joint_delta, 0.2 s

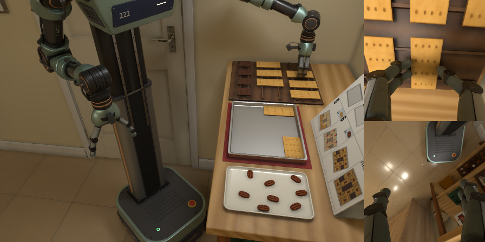R joints -40 2 141 1 -101 -89, 202 -240 98, 0 0 -100, 0 100 0, 126, tips 0 -75 146, 12 74 147, -12 74 147. L joints -8 60 59 68 -69 -79, 319 680 40, 0 0 -100, -64 77 0, 46, tips 0 32 145, 12 -31 147, -12 -31 147. Torso joints 916. Base. Camera 912 -483 728, -63 47 -62, 64 77 -6

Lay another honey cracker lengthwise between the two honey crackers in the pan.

R499500500500500500500t500500500i500500500m500500500 L508492491491501494501t500500500i500500500m500500500 B500500500
